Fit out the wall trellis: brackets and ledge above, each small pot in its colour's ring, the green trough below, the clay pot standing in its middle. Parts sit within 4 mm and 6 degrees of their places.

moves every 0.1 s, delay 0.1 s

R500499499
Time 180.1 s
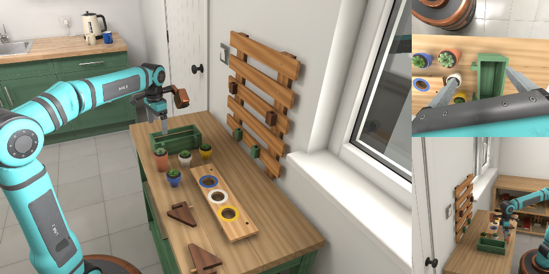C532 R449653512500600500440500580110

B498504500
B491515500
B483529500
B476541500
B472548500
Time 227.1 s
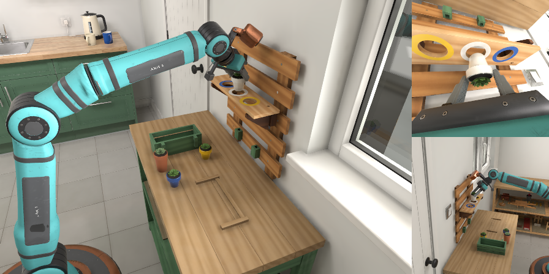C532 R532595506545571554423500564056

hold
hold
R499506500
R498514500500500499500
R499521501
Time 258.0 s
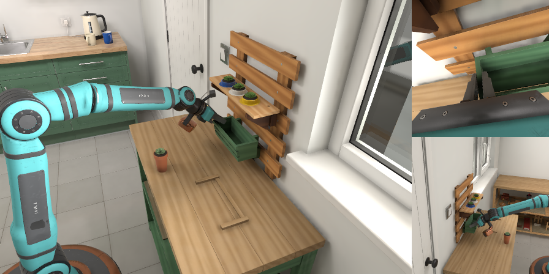C532 R520654529574560530538500407011

hold
R500499500498500499500
R502499501
R502501502
R502503502498500500500
R501504501
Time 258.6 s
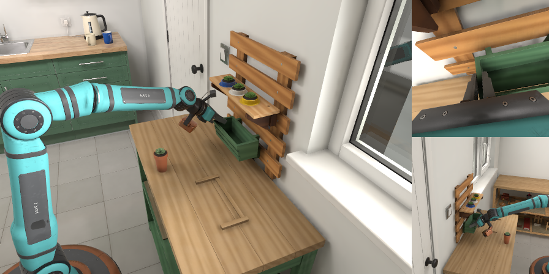C532 R521655529574560530538499407011

R501505500
R500506499
R500506499
R499506499
R499506499
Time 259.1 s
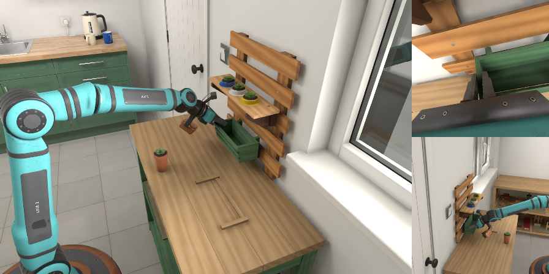C532 R521658530574561529538499407011

R499506499
R500506499
R500506499
R500506499
R499506499
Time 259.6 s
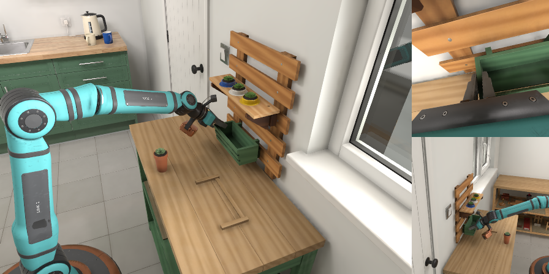C532 R522661530574561529538499407011

R499506499
R499506499
R500506499
R500504499
R500503499
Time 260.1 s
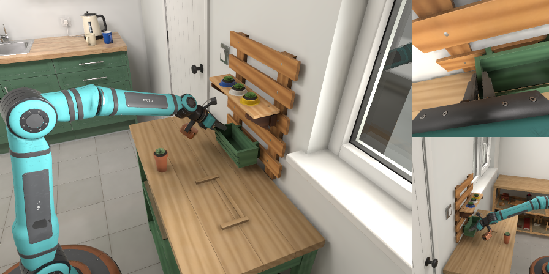C532 R522664530574561529538499407011

hold
hold
hold
R499499499500500500515
hold
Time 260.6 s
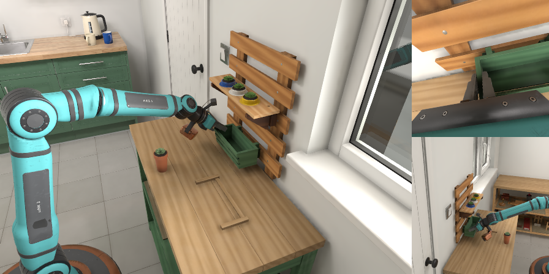C532 R522665530574561529537498407011

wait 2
R499498499
R494493497
R488487495
R480479492
R473474489
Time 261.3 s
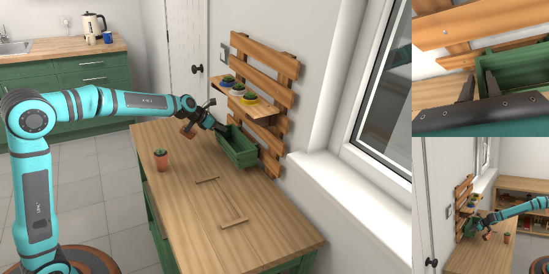C532 R520664529574561529537498407026

R465472485
R457474480
R448480473500499500500
R441487468501498500500
R437493464501497500500
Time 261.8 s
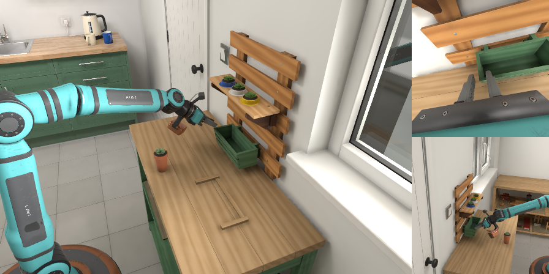C532 R507654523574561529538498407026

R435497462501497500514
R435499461501496500500
R435500460501496500516
R435501459
R435501458501497501516
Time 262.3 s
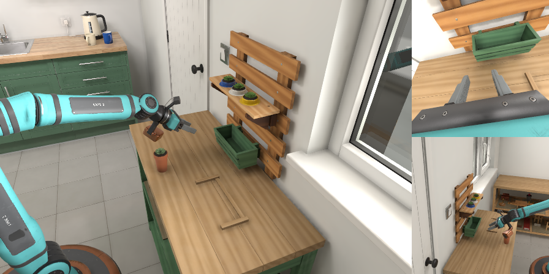C532 R483653509573560533542500409054

R435502458500497501500
R436503457500496501516
R439507458499496501500
R442511459
R452516465499497502500
